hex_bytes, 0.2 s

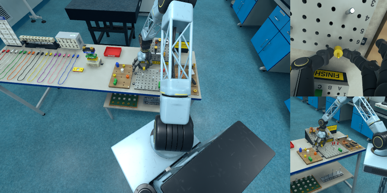R -11 825 822, -5 100 -1, -100 -5 -7, 16, tips 0 -22 175, 30 94 176, 0 17 178, -30 95 176. Camera 875, 0 85 53, 100 0 0

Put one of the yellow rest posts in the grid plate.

7FD7FE83F800800800FD3800800800800800800800800800800800800
